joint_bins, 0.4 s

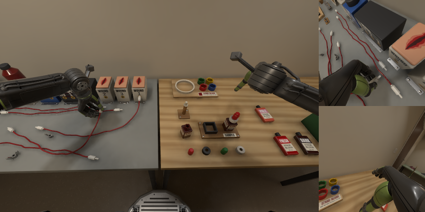R joints 71 65 -70 119 23 -92 104, 538 -367 225, 46 -9 -88, 56 -74 37, 96, tips 15 -12 123, 21 106 124, 4 106 125, -13 107 122, -28 104 102. L joints 89 53 -106 94 76 -75 130, 512 297 57, 6 -46 -89, -11 -89 45, 8, tips 16 -37 123, 20 -61 126, 3 -60 126, -13 -54 122, -28 -55 109. Torso joints 462. Base. Head 0 50. Camera 99 0 576, 64 0 -77, 0 -100 0

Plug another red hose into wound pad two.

129 129 129 129 129 127 128 255 128 128 128 128 128 128 128 128 128 128 128 128 128 128 128 125 99 128 71 143 132 102 0 128 128 128 128 128 128 128 128 128 128 128 128 128 128 128 126 128 128 128 128 128
